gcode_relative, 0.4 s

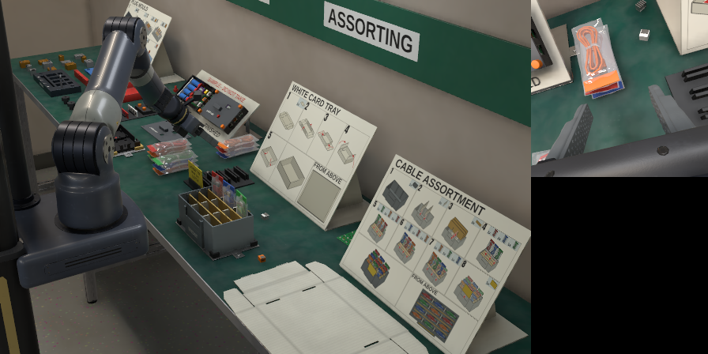R 571 436 87, 70 -2 -72, -2 -100 1, 66. Base. Camera -359 -1503 1000, 45 78 -44, 86 -51 0

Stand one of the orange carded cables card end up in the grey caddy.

G91 G1 X12.3 Y21.5 Z-8.3 A0.2 B-2.6 C-0.1 S66.5
